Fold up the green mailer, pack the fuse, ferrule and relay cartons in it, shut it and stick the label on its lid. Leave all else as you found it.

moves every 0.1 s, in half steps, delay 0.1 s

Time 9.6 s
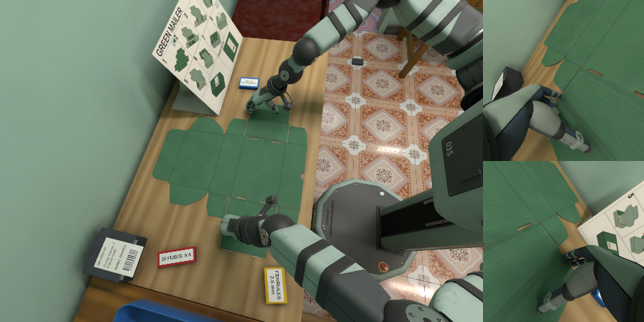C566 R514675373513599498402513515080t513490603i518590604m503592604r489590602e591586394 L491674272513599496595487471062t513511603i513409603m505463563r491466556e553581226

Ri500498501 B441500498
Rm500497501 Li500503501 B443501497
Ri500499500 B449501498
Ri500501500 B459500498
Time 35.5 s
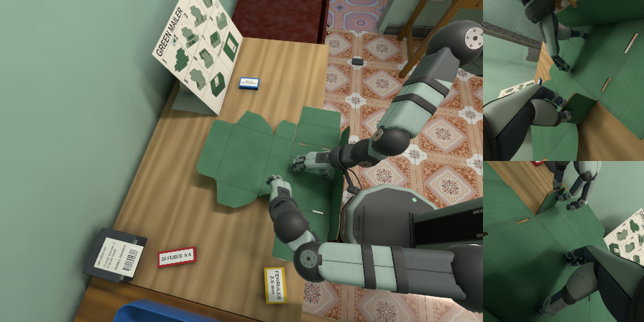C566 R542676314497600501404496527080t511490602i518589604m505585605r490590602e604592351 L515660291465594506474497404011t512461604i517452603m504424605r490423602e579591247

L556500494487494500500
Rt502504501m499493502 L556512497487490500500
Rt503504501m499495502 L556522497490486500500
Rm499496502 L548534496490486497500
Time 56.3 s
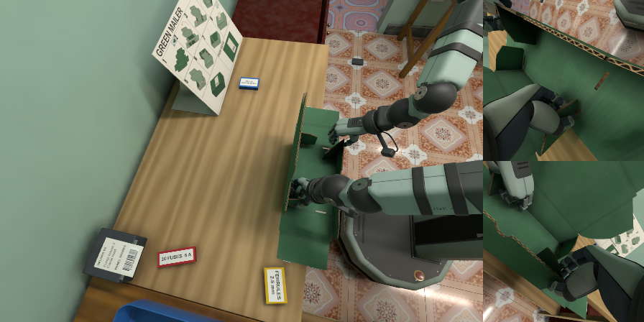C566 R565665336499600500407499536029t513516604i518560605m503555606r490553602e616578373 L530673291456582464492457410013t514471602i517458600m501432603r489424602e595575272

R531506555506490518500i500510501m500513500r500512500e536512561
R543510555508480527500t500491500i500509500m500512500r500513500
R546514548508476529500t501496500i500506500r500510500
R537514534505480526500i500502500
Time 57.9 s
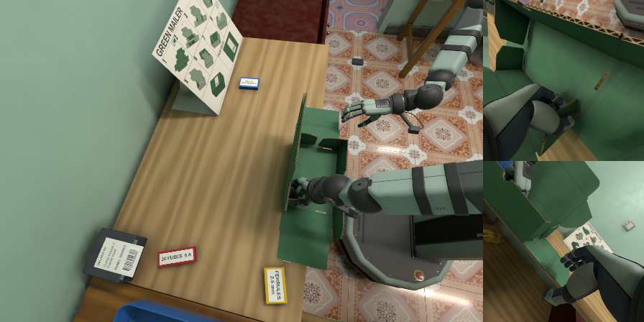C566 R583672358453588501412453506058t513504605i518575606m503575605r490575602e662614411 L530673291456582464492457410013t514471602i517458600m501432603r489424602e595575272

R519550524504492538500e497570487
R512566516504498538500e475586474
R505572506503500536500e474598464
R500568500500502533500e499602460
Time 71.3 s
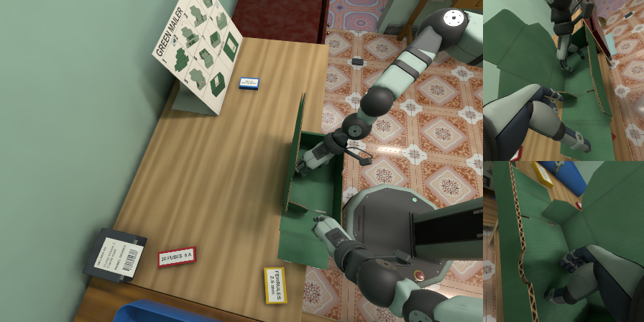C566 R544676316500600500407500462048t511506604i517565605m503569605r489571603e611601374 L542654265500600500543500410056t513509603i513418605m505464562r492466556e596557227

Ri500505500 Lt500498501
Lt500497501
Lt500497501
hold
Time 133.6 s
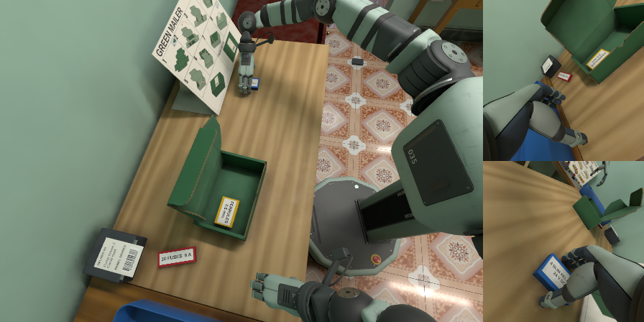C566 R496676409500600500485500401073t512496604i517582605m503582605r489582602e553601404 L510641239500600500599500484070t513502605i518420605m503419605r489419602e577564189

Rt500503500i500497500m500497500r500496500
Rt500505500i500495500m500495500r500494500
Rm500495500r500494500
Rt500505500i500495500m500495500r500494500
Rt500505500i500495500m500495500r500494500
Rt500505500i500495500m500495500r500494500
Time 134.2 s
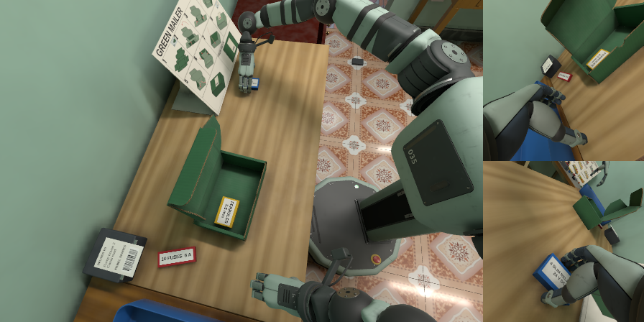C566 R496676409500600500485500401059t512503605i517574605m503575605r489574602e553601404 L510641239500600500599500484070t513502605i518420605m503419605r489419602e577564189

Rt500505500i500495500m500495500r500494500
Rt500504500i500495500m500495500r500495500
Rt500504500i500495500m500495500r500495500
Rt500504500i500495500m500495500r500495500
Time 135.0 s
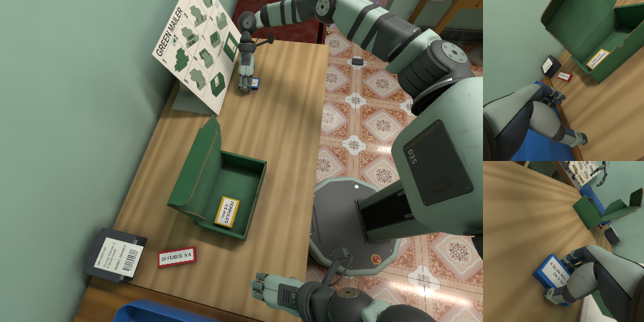C566 R496676409500600500485500401046t513506604i517564605m503564605r489565602e553601404 L510641239500600500599500484070t513502605i518420605m503419605r489419602e577564189

Rt500506500i500497500r500499500
Rt501511499i500494499m500499499
Rt501512499i500494499m501497499r500498500
Ri500493499m501495499
hold
Rt500511499
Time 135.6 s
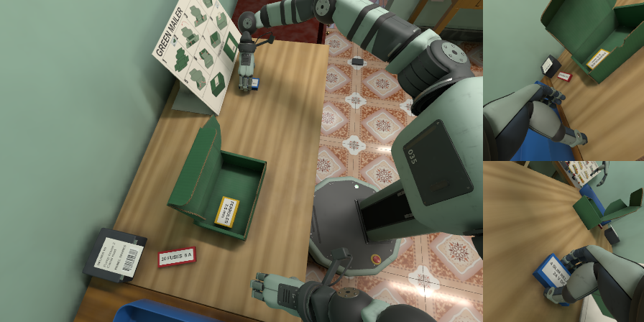C566 R496676409500600500485500401043t513508604i517564605m504564605r489564602e553601404 L510641239500600500599500484070t513502605i518420605m503419605r489419602e577564189

Rr500498500
R502486499
R503460498
R503434498
R505416496
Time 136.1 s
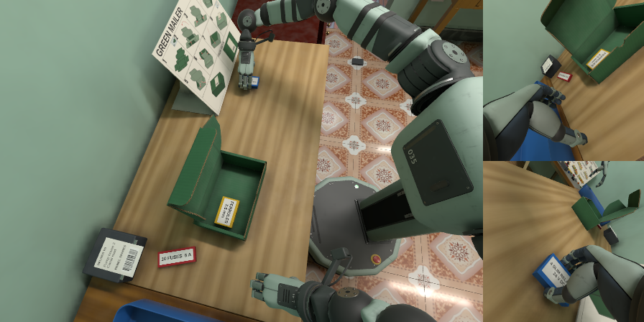C566 R496671409500600500485500401043t513508604i517564605m504564605r489564603e555596405 L510641239500600500599500484070t513502605i518420605m503419605r489419602e577564189

R507414489500504500500
R509418473499512498500
R514434456499522498500
R520458441500530500500
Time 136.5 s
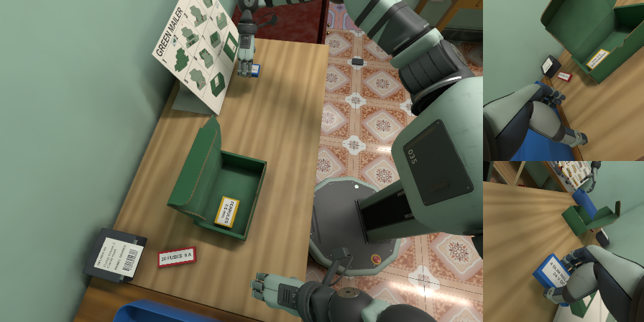C566 R497652405500600500476500403043t513508604i517564605m504564605r489564603e558580402 L510641239500600500599500484070t513502605i518420605m503419605r489419602e577564189

R523478436500536500500
R523488433499538498500
R522494434499536498500e514432450
R522496434500536500500e517440451
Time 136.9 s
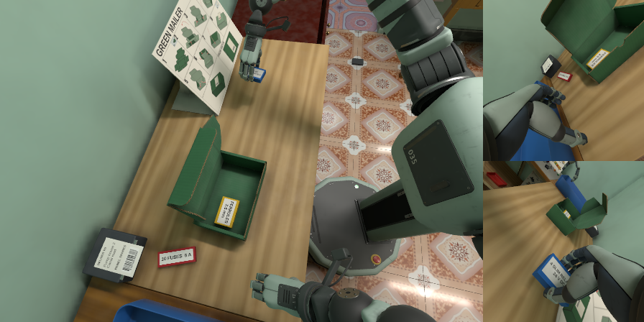C566 R501649391500600500451500413043t513508604i517564605m504564605r489564603e561561390 L510641239500600500599500484070t513502605i518420605m503419605r489419602e577564189

R523496436502536499500
R522496434502536499500
R519496434500536500500
R515496435500536500500
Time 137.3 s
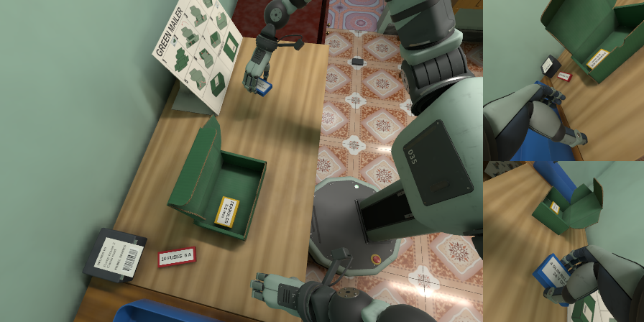C566 R505648377500600500429500430043t513508604i517564605m504564605r489564603e564550379 L510641239500600500599500484070t513502605i518420605m503419605r489419602e577564189

R510496436499538498500
R505498435499536498500t499512499r501498499
R499500434500536500500
R493502437500536500500
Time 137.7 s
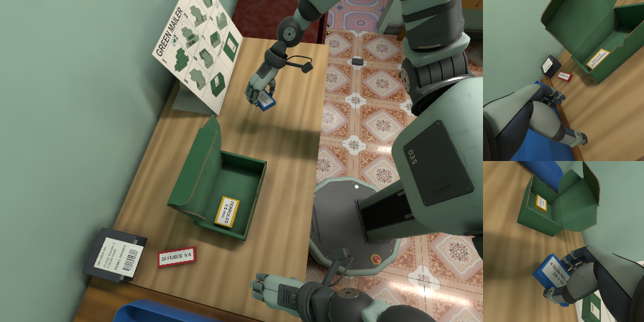C566 R506648365500600500414500449043t513508604i517564605m504564605r490564602e565544367 L510641239500600500599500484070t513502605i518420605m503419605r489419602e577564189

R488500436500536500500
R486500437500538500500
R486502437500538500500
R486502437500538500500
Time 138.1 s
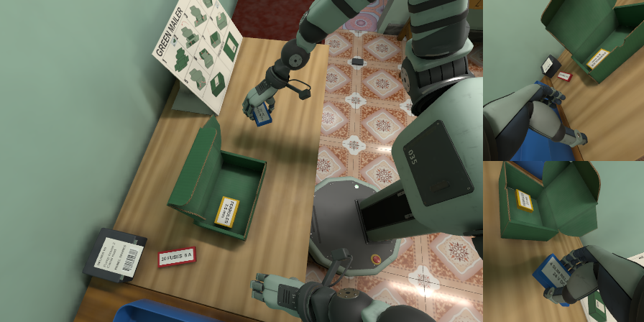C566 R503649351500600500403500475043t513508604i518564605m504564605r490564602e564542349 L510641239500600500599500484070t513502605i518420605m503419605r489419602e577564189

R485502436500538500500
R483502434501538502500e505512407
R481502431501536502500e503514433
R475502423500536500500e495516455
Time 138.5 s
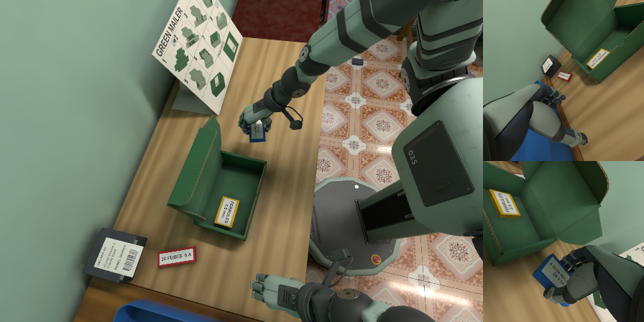C566 R499650336500600501400500502043t513508604i518564605m504564605r490564602e565544330 L510641239500600500599500484070t513502605i518420605m503419605r489419602e577564189

R469504415500534500500e482522471
R464504409500526500500e468528482
R463504412500520500500e459534487
R466504422501514502500e459536487
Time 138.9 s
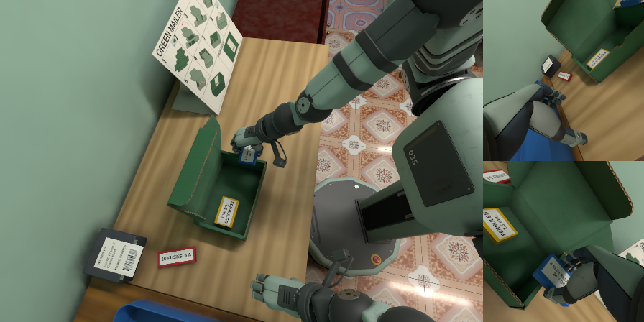C566 R491651317500600500403500524043t513508604i518564605m504564605r490564602e559550325 L510641239500600500599500484070t513502605i518420605m503419605r489419602e577564189

R477504442500510503500e466532489
R490502472498506501500
R499498496
hold
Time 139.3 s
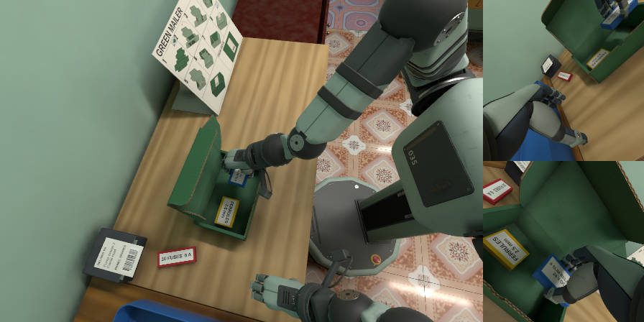C566 R487652306500600500405500530043t513508604i518564605m504564605r490564602e555554324 L510641239500600500599500484070t513502605i518420605m503419605r489419602e577564189

Rr499499500
hold
hold
R501500504
R501500507
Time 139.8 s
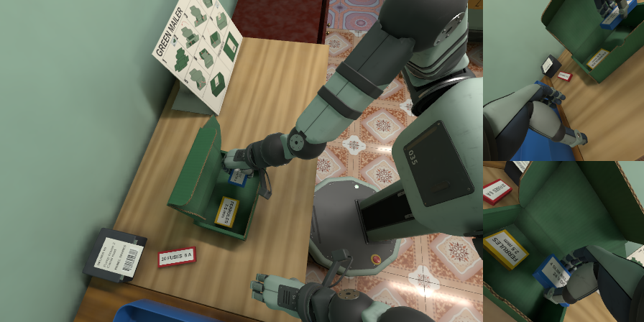C566 R487652306500600500405500530043t512508604i518564605m504564605r489564602e555554324 L510641239500600500599500484070t513502605i518420605m503419605r489419602e577564189

hold
hold
hold
R491518505e476520509
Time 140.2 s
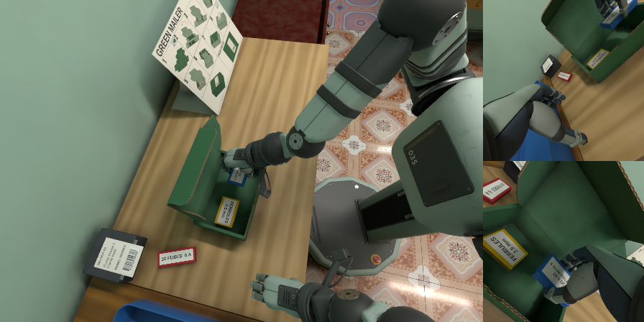C566 R487652307500600500405500530043t512508604i518564605m504564605r489564602e555554324 L510641239500600500599500484070t513502605i518420605m503419605r489419602e577564189

R482540509e457536514
R482558509e454546506
R488564507e455550505
R497566502e457552506
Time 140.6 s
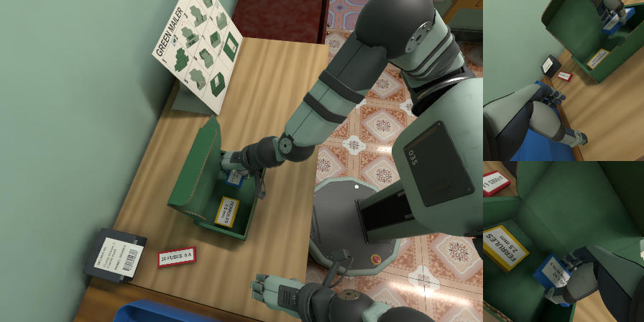C566 R483662308500600500405500530043t512508604i518564605m504564605r489564602e546562326 L509641239500600500599500484070t513502605i518420605m503419605r489419602e577564189

R501560502e464550503
R502546503t501512500e474540500
R502532503e481530502
R501514502
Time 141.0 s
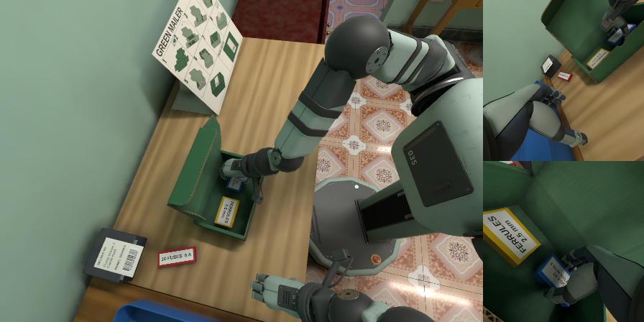C566 R483675308500600500405500530043t513508605i518564605m504564605r489564602e540570327 L510641239500600500599500484070t513502605i518420605m503419605r489419602e577564189

hold
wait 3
Rt500506500i500497500m500498500
Rt500499500i500499500m500499500r500499500
Ri500501500m500501500r500501500
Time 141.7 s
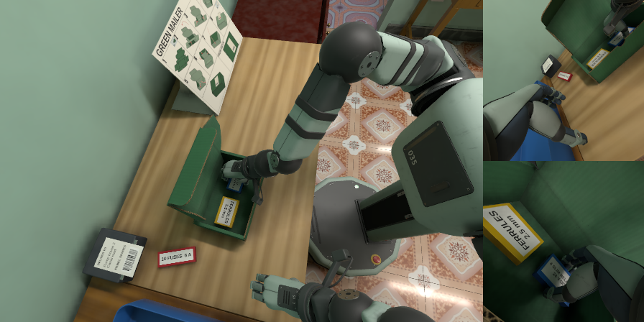C566 R483675308500600500405500530047t513505605i518565606m504565605r489565602e540571327 L510641239500600500599500484070t513502605i518420605m503419605r489419602e577564189

hold
Rt500499500i500501500m500502500r500502500
Ri500502500r500502500
Rt500495500i500505500m500505500r500506500
Ri500509500m500509500r500509500
Rt500497500
Rt499500500
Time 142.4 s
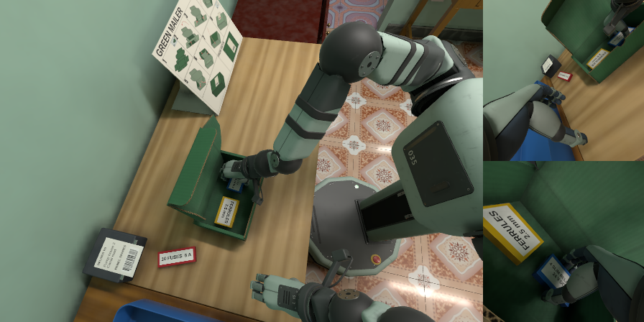C566 R483675308500600500405500530058t513501605i518572606m504572605r489572602e540571327 L510641239500600500599500484070t513502605i518420605m503419605r489419602e577564189

Rt500502500
Rt500503500
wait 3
R504470502t500495500i500505500m500505500r501505500 L497500505495514504500
R506440501t500494500i500506500m500506500r501507500 L492502506492528506500
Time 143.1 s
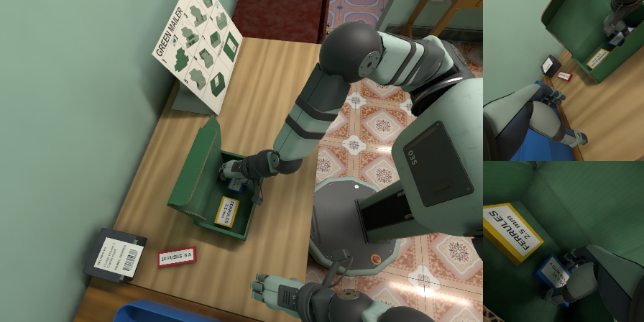C566 R483673308500600500405500530060t513503605i518576606m503576605r489576602e541569327 L509641239499600499598501480070t513502605i518420605m503419605r489419602e577564189

R506416501 L492504506491534507500
R514408502500496500500 L491502507491536507500
R540420502500490500500 L489502509491534507500
R565440508500482500500 L492504509489534506500
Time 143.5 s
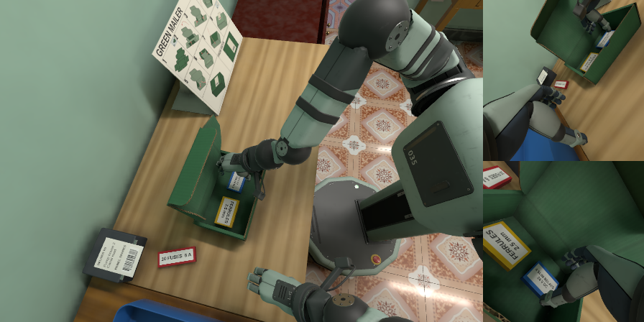C566 R487655308500600500404500527070t513498605i518580606m503580605r490581602e549556332 L506642240493599493590503456070t513502605i518420605m503419605r489419602e577567187

R571458525500472500500 L492504509488534507500
R564468549500466500500 L491502507489534509500
R546472574500466497500 L489502509491534507500
R527472589500466497500 L489504509491534507500
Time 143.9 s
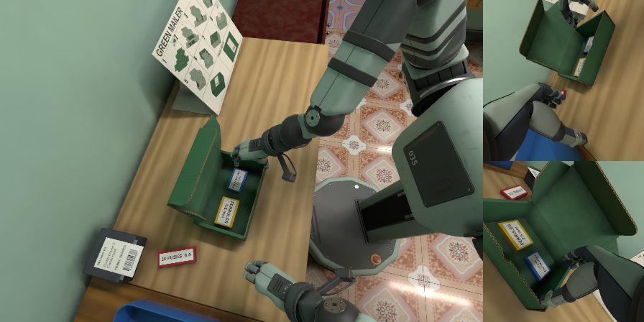C566 R499648315499600500400499508070t513498605i518580606m503580605r490581602e559545347 L504643241485598488577504437070t513502605i518420605m503419605r489419602e575569186

R520474594499466498500 L491506507491534507500
R519476592500466500500 L492504506491534507500
R518478580500470500500 L492502506491534507500
R517480566500476500500 L492502506489532506500
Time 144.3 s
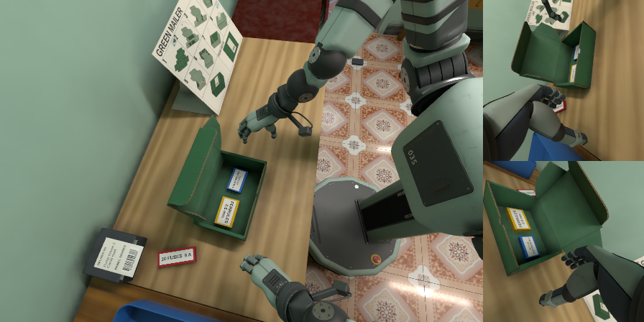C566 R503643335500600500401500483070t513498605i518580606m503580605r490581602e569545374 L501644242477596486559502419070t513502605i518420605m503419605r489419602e574570186

R510488538500486500500 L495502504494520502500
R503496513500494500500 L498500501498508501500
hold
hold
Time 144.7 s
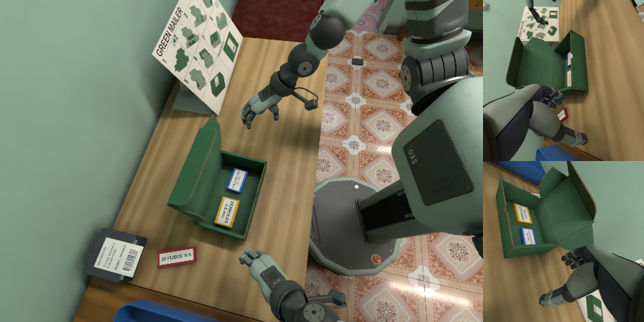C566 R504641342500600500403500474070t513498605i518580606m503580605r490581602e573546381 L500645243473595485548500412070t513502605i518420605m503419605r489419602e573570187

hold
hold
hold
R503500500 L504498502
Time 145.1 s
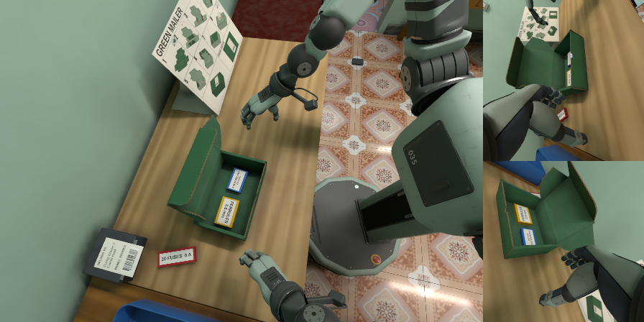C566 R504641342500600500403500474070t513498605i518580606m503580605r490581602e573546381 L500645243473595485548500412070t513502605i518420605m503419605r489419602e573570187

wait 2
R503498500 L501498502
hold
B500504496
B499514484
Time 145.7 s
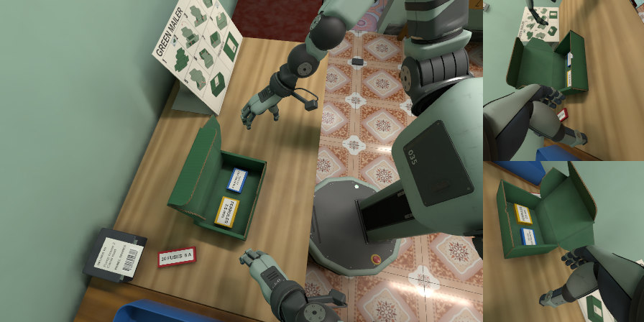C566 R505641342500600500403500475070t513498605i518580606m503580605r490581602e573546380 L500644243473595485548500412070t513502605i518420605m503419605r489419602e573570186

B499528467
B499541452
B500551442
B500556436
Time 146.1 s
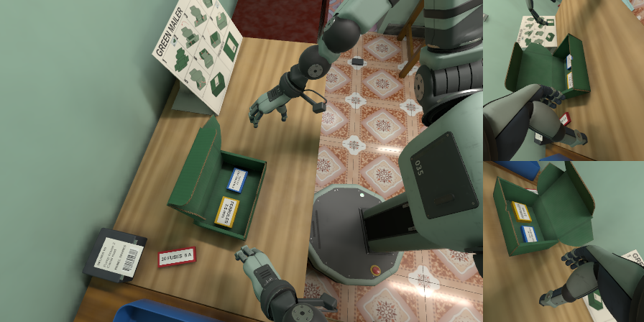C566 R513641341500600500401500488070t513498605i518580606m503580605r490581602e585546370 L495644243471595489536500407070t513502605i518420605m503419605r489419602e560570178

B500556435
B500551440
B500543449
B499532462
